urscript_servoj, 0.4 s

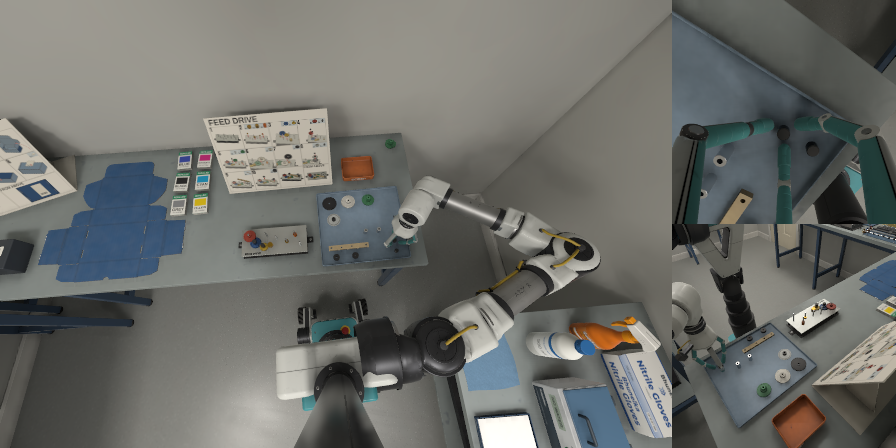R joints 92 73 -98 123 -97 81 51, 386 -270 816, 0 0 -100, -100 -1 0, 27, tips 0 -20 200, 18 10 199, -17 10 199. Torso joints 292. Base. Camera 105 -16 1791, 36 -4 -93, -12 -99 0
servoj([1.6000, 1.2693, -1.7108, 2.1534, -1.6994, 1.4188, 0.8837])
rq_move(216)
set_thumb([0.000, -0.020, 0.200])
set_index([0.018, 0.010, 0.199])
set_middle([-0.017, 0.010, 0.199])
set_torso([0.292])
set_base([0.000, 0.000, 0.0000])

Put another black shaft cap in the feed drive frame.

rq_move(232)
set_thumb([0.000, -0.014, 0.200])
set_index([0.012, 0.006, 0.200])
set_middle([-0.013, 0.007, 0.199])
